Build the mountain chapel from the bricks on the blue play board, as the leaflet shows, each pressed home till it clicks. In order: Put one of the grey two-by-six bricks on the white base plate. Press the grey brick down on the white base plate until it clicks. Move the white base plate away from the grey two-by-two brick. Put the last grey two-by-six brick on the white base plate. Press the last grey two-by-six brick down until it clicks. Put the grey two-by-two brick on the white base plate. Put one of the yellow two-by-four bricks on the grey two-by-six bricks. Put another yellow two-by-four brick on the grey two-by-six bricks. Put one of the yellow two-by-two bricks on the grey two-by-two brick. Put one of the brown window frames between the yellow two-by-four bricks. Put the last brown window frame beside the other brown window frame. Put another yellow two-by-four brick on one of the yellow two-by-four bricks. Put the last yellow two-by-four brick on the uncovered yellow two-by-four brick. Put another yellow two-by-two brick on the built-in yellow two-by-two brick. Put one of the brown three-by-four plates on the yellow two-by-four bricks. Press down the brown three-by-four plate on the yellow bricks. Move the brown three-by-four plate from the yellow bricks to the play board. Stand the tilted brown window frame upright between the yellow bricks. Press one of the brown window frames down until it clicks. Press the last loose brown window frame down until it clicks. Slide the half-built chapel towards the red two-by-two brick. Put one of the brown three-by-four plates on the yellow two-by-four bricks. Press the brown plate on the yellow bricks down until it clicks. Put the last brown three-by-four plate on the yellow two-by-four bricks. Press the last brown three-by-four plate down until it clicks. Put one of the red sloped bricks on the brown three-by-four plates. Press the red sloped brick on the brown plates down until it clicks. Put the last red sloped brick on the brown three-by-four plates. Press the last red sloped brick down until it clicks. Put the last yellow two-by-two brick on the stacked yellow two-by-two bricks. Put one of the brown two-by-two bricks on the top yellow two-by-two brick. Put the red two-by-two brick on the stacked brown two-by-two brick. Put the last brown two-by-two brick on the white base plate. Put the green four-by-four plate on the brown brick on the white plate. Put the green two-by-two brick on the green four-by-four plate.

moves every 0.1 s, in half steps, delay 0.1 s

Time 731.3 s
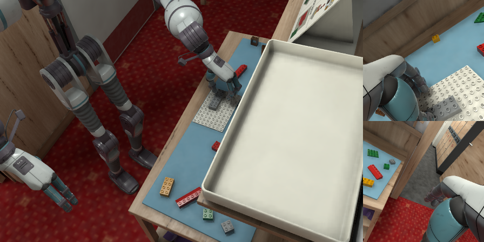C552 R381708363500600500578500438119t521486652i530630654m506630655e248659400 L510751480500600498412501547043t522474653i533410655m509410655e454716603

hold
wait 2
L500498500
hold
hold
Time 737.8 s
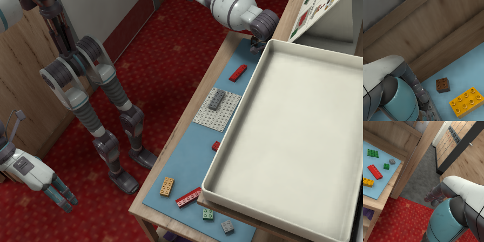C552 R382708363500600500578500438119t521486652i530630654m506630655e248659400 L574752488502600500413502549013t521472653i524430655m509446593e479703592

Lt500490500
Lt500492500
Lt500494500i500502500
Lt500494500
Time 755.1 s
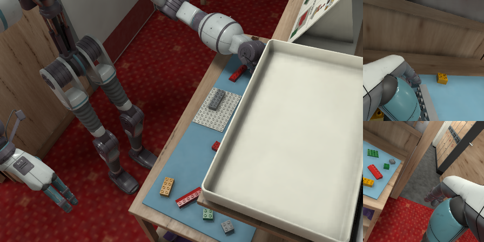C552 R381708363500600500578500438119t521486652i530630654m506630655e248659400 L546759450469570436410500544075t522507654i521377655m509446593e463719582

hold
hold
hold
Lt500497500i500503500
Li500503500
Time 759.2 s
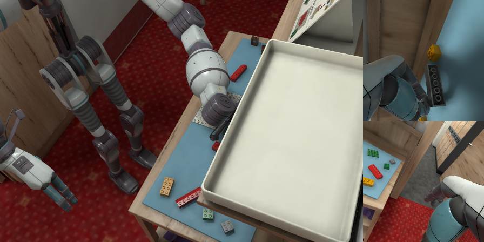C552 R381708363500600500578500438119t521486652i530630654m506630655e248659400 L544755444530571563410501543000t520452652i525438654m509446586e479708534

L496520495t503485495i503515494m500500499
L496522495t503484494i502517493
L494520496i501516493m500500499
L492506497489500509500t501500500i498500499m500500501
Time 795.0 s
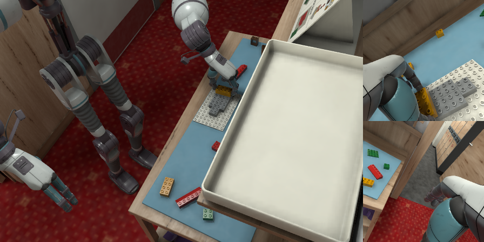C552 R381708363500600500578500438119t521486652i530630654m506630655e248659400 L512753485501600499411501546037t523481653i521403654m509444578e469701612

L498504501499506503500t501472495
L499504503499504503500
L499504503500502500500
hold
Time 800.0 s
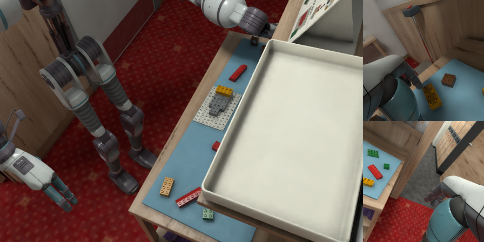C552 R382708363500600500578500438119t521486652i530630654m506630655e248659400 L575752529515599492433504426052t521492653i521393655m509446592e471708599

hold
L500500500502498499500
hold
L500500500500500500500
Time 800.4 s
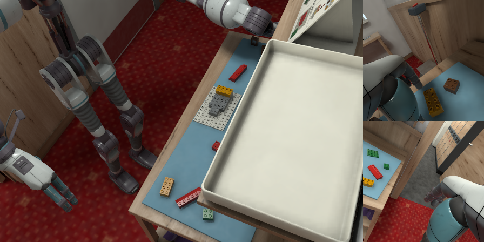C552 R381708363500600500578500438119t521486652i530630654m506630655e248659400 L576752530516599493435505424052t521492653i521393655m509446592e471708598

L503502501
L514510503502500506500
L528518504507500512500
L533524501510500519500
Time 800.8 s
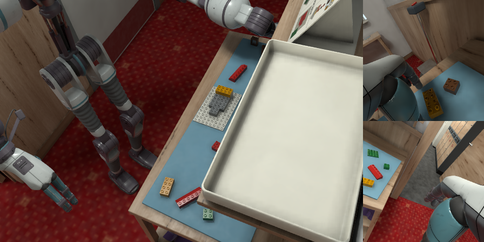C552 R381708363500600500578500438119t521486652i530630654m506630655e248659400 L579754531511599495435504424052t521492653i521393655m509446592e473707595

L530528498513500521500
L518528497508500514500
L504524498
L499512503
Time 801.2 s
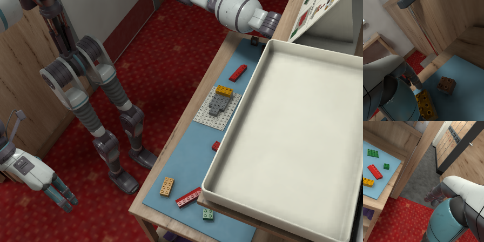C552 R382709363500600500578500438119t521486652i530630654m506630655e248659400 L583760531500600501435501424052t521492653i521393655m509446592e478706588

L499502503
hold
hold
Lt500499500i500502500
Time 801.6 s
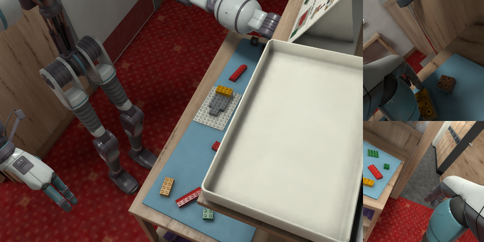C552 R381708363500600500578500438119t521486652i530630654m506630655e248659400 L582761531501600501435501424052t521492653i521393655m509446592e478707588

Lt500495500i500505500
Li500505500
L500500500t500496500i500505500
Lt500496500i500505500
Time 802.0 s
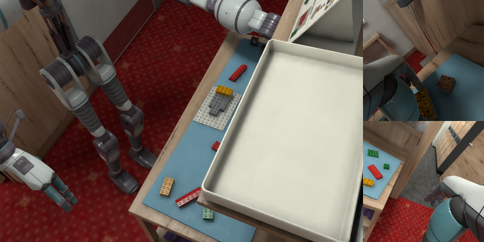C552 R381708363500600500578500438119t521486652i530630654m506630655e248659400 L582761531501600501435501424045t521487653i521398655m509446592e478707588

Lt500496500i500505500
Lt500496500i500505500
Lt500496500i500505500
L500496500i501504500
L497480497499506498500t501486498i502514498m500500497
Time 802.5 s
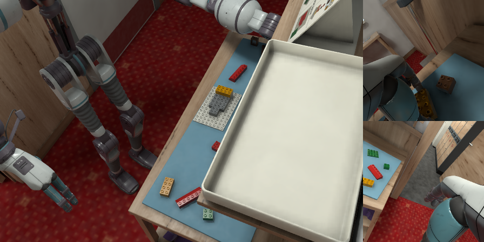C552 R381708363500600500578500438119t521486652i530630654m506630655e248659400 L582761531501600501435501424039t521484653i521403655m509446592e478707588

L488460492498512496500t502476496i503523496m500501496
L469452478498522494500t502473495i503526495e493488544
L449456463498532494500t502471495i504528494m500500496
L436464451499538498500t502472495m500500496
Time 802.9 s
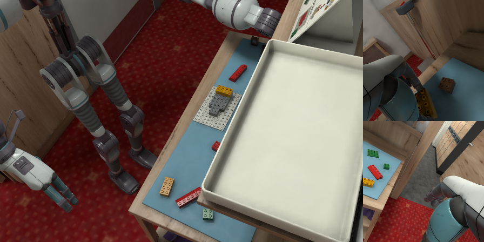C552 R382708363500600500578500438119t521486652i530630654m506630655e248659400 L580754529504600499428502431036t521482653i521404654m509447589e477705593

L428474442500538500500m500500496
L421484436501538502500m500500496e487496525
L417490433502538504500e491496519
L417490431502538504500m500500496e492500512
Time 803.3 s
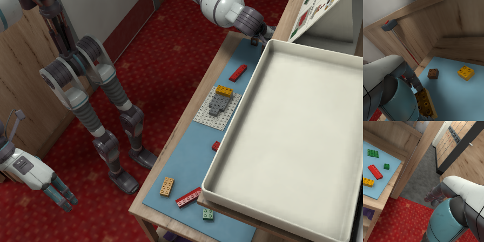C552 R381708363500600500578500438119t521486652i530630654m506630655e248659400 L564747517505600499412504453036t521482653i522404654m509447584e473704601

L415494432502538504500e494504507
L415492432502538504500m500499497e495502504
L415492432500538504500e496502502
L415490434500538504500e497502499
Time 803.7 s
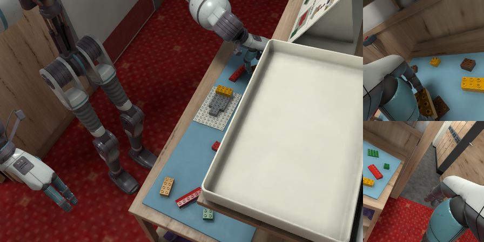C552 R381709363500600500578500438119t521486652i530630654m506630655e248659400 L546745502503600500402503480036t521482653i522404654m509446580e472704602

L414496434502538504500m500499499e497506497
L415492434499538503500e499506492
L414494434499538503500e498506490
L416498436499540503500e499508487
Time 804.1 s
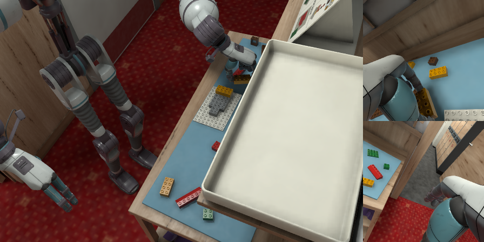C552 R381708363500600500578500438119t521486652i530630654m506630655e248659400 L526743486502600500401502511037t521482653i522404654m509445578e471706601

L420502438498538501500e498508486
L426516444499536503500e497508488
L439522452499534503500e498506490
L459530470499526503500
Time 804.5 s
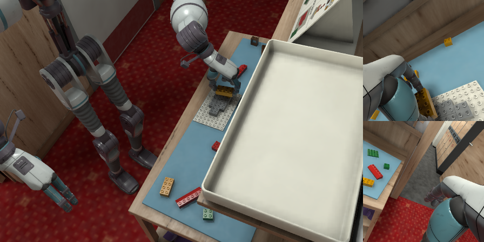C552 R381708363500600500578500438119t521486652i530630654m506630655e248659400 L509745473502600500408502538037t521482653i522404654m509445578e471707598

L479532485499516503500
L493520494
hold
hold
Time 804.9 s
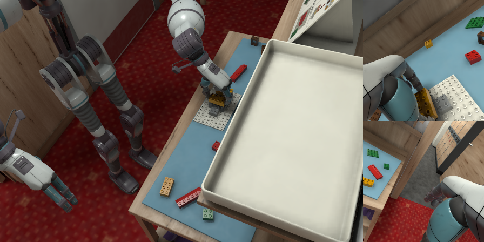C552 R381708363500600500578500438119t521486652i530630654m506630655e248659400 L505750470501600500412501547037t521482653i522404654m509445578e470708598

hold
L500504500
L501510502499500498500
L499512503501498497500
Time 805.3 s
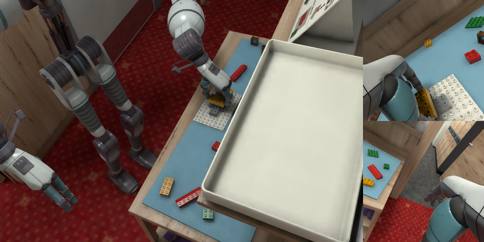C552 R381708363500600500578500438119t521486652i530630654m506630655e248659400 L505751470501600499412501547037t521482653i522404654m509445578e470708598

L499510503
L500508500
L500508500
L500508500
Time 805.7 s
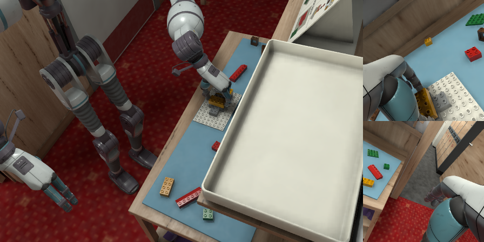C552 R381708363500600500578500438119t521486652i530630654m506630655e248659400 L505753471502600500411501546037t521482653i522404654m509445578e469709598

L500508500
hold
hold
L500510500
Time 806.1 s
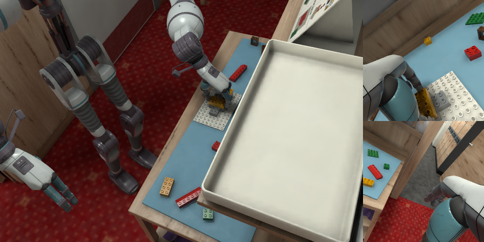C552 R381708363500600500578500438119t521486652i530630654m506630655e248659400 L505754471502600500411501546037t521482653i522404654m509445578e469709598

L500516500
L500522500
L500528500500500500500t504472495
L501530502t502472495
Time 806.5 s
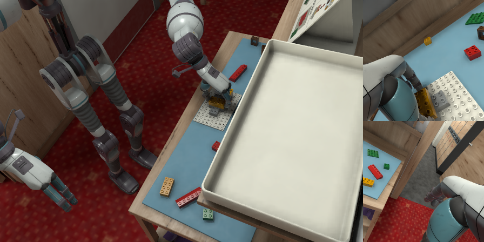C552 R381708363500600500578500438119t521486652i530630654m506630655e248659400 L505755470502600500411502546037t521482653i522405654m509445578e468709598

L500530500
L500532500
L499528503
L499516503
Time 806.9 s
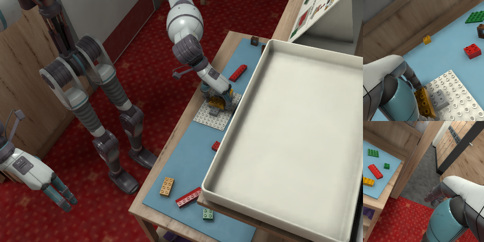C552 R381709363500600500578500438119t521486652i530630654m506630655e248659400 L505756470502600499411502546037t520483653i521405654m509445578e468710598

L501508502
L500504500
L500502500
L498502501
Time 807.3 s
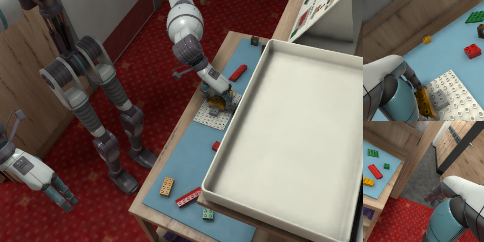C552 R381709363500600500578500438119t521486652i530630654m506630655e248659400 L505756470502600500411502546037t521483653i522405654m509445578e468710598

hold
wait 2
L500500500t502478497i503521497
L500498500t501493499i501507499
L498496501t500501500i500499500
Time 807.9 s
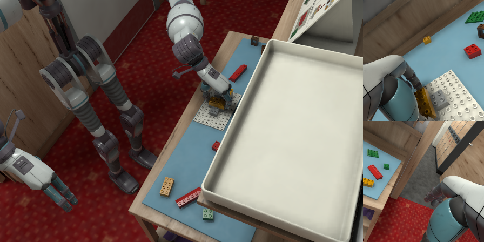C552 R381708363500600500578500438119t521486652i530630654m506630655e248659400 L505756470502600500411502546038t521483653i522405654m509445578e468710598

L498494501
L500492500t500501500
L502490499i500499500
L502476499t500502500i500498500e513490501
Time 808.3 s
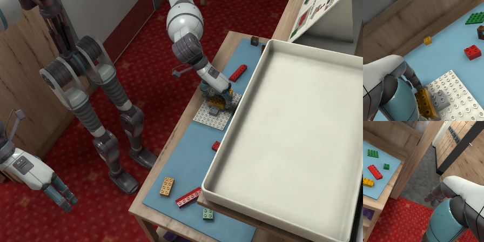C552 R381708363500600500578500438119t521486652i530630654m506630655e248659400 L505754470502600500411502546041t521485653i522403654m509445578e468710598

L507462495499502498500t500506500i500492500m500501504
L522450480498506496500m500500507
L540454461498508496500t500503500m500500507
L556474444498510496500m500500508
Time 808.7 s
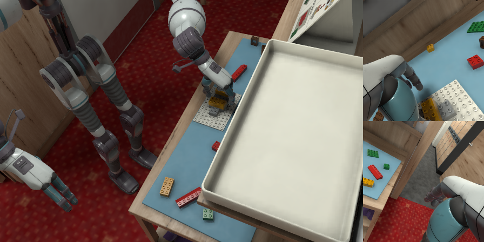C552 R381708363500600500578500438119t521486652i530630654m506630655e248659400 L508746467504600499413504549050t521491653i522396654m509445584e471708597

L567500433496512495500t500499500m500500507e530496448
L573514430495512493500m500500506e528498447
L575518431495512493500m500500503e522498445
L573520430495512493500e521498441
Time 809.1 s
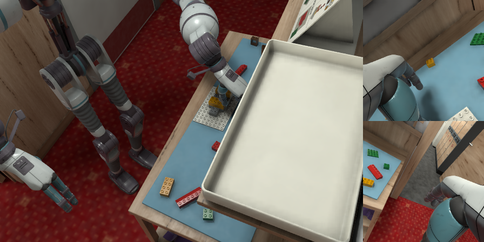C552 R381708363500600500578500438119t521486652i530630654m506630655e248659400 L523745453507600497417508556049t521490653i522395654m509445592e478707585

L574516429494512492500
L574518429496512491500
L575514431496512491500
L572514435494512492500
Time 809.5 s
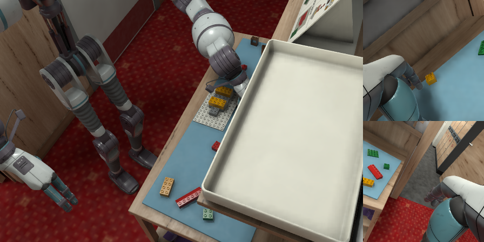C552 R381708363500600500578500438119t521486652i530630654m506630655e248659400 L539749438512599494423513563049t521490653i522395654m509445592e483706571

L566514440495510493500e520488444
L555512451497508493500e517488452
L541510463497506493500e509492466
L520508481
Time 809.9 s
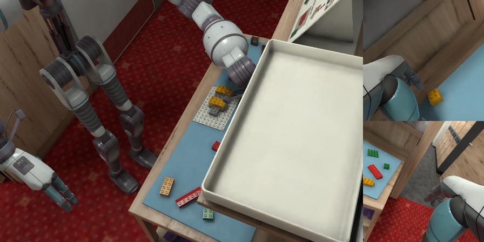C552 R381708363500600500578500438119t521486652i530630654m506630655e248659400 L553751425516598491429518568049t521490653i522395654m509445592e488703557

hold
hold
hold
L503512492502500504500t501497500i500503500
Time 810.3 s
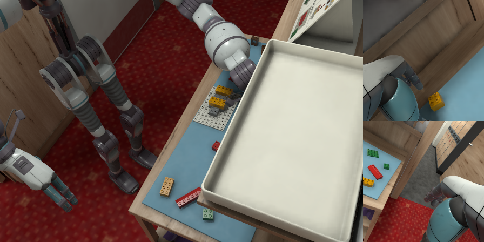C552 R381708363500600500578500438119t521486652i530630654m506630655e248659400 L554752424517598490429519568049t521490653i522395654m509445592e488703556

L506522482504502509500t501494500i500506500
L506520474505502511500t500491500i499509500
L506514469507500512500t500489500i500510500
L505518476509500516500t500491500i500505500
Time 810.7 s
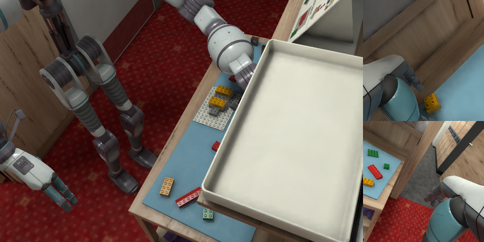C552 R381708363500600500578500438119t521486652i530630654m506630655e248659400 L555756419509599494429511569036t521481653i521404654m509445592e489701548

L505522487509500516500t500497500i500504500
L503524497507500510500t500498500i500503500
L502518499502500504500t500501500i500501500
L501510502t501491499i501509499m500500498
